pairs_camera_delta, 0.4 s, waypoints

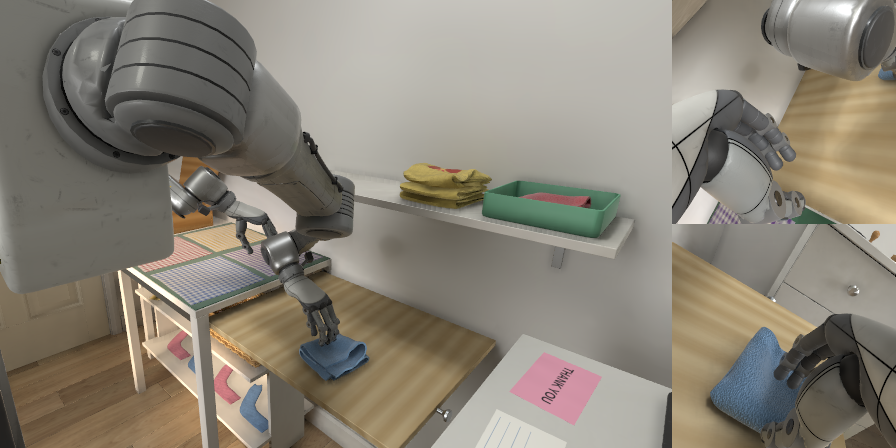R -34 267 941, 15 97 19, 64 5 -77, 45, tips 14 21 135, 25 81 136, 7 81 135, -11 82 132. L -222 70 1100, 10 91 41, -99 14 -7, 31, tips 15 -27 135, 25 -74 135, 7 -74 135, -11 -75 132. Base. Camera 1299, 2 -96 -29

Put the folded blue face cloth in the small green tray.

R: position x=-4 y=+15 z=+8 rotation rx=+0.0 ry=+0.9 rz=+0.3 grip=+1 thumb thumb_x=+0 thumb_y=+0 thumb_z=+0 index index_x=+0 index_y=+0 index_z=+0 middle middle_x=+0 middle_y=+0 middle_z=+0 ring ring_x=+0 ring_y=+0 ring_z=+0 | L: position x=+0 y=+0 z=+0 grip=+1 thumb thumb_x=+0 thumb_y=+0 thumb_z=+0 index index_x=+0 index_y=+0 index_z=+0 middle middle_x=+0 middle_y=+0 middle_z=+0 | base forward=+0 left=+0 turn_left=+0.0
